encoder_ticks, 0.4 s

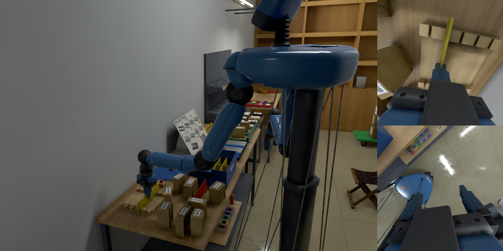R joints 42 -12 130 0 -113 -43, 285 -403 1017, 6 -5 -100, 0 -100 5, 94. L joints 26 19 73 0 -92 89, 503 426 908, 0 0 -100, 90 44 0, 3. Torso joints 824. Base. Camera -623 1128 1700, 71 -64 -30, -67 -74 -2
2530,1913,3522,2047,759,1564,94,2349,2264,2879,2047,1003,3066,3,824,0,0,2048

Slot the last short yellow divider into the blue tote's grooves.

2531,1913,3522,2048,759,1563,94,2349,2263,2948,2047,936,3066,0,824,0,0,2048
